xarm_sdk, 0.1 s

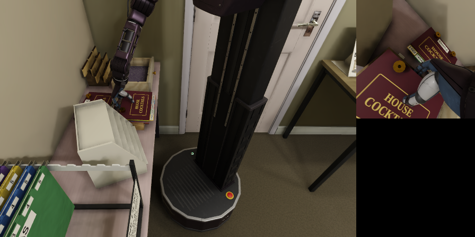R 292 -297 809, -38 25 -89, 74 -49 -45, 61, tips 12 3 104, 20 76 105, 5 76 106, -8 34 56, -18 33 50. Base. Camera 535 455 1466, -42 -57 -70, -82 57 3
arm.set_servo_cartesian([292.1, -297.4, 808.6, -153.1, 0.1, 56.6])
arm.set_gripper_position(641)
arm.move_thumb(12.4, 2.8, 104.3)
arm.move_index(20.0, 75.8, 105.4)
arm.move_middle(5.1, 76.4, 105.6)
arm.move_ring(-8.2, 33.5, 56.0)
arm.move_little(-18.2, 33.1, 49.6)
base.move(0.0, 0.0, 0.0)

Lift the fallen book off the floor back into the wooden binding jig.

arm.set_servo_cartesian([297.1, -300.3, 810.2, -153.0, 0.1, 56.6])
arm.set_gripper_position(628)
arm.move_thumb(12.4, 3.2, 104.2)
arm.move_index(20.6, 74.8, 104.8)
arm.move_middle(5.1, 75.9, 105.7)
arm.move_ring(-8.2, 33.4, 56.0)
arm.move_little(-17.9, 33.1, 49.0)
base.move(0.1, 0.0, 0.0)
